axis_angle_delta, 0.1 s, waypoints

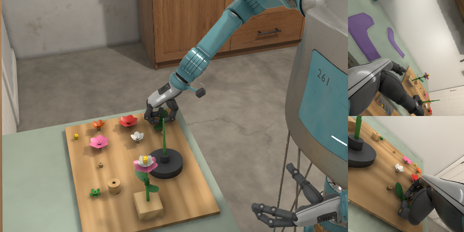R 353 -446 14, 5 4 -100, 96 -27 4, 3, tips 18 33 106, 19 58 108, 7 44 72. L 303 54 180, 30 -95 2, -88 -27 40, 96, tips 15 12 123, 21 -106 124, 4 -106 125. Camera 787 598 924, -33 -72 -62, -90 43 -1

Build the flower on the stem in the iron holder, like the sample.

right position: 0.0 0.0 0.6; rotation: 0.07 0.43 0.90 0.3; gripper: 0.0; thumb: -0.1 0.2 -0.1; index: 0.0 -0.3 -0.1; middle: 0.0 0.0 -0.3
left position: 0.0 0.0 0.0
